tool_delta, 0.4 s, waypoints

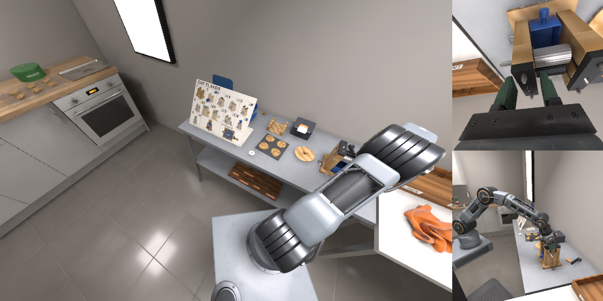R 653 570 410, 18 94 28, -85 0 53, 43. Base. Head -7 52. Camera 738, 0 79 62, 100 0 0

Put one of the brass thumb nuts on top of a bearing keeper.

R484499457500500500500 B500500500
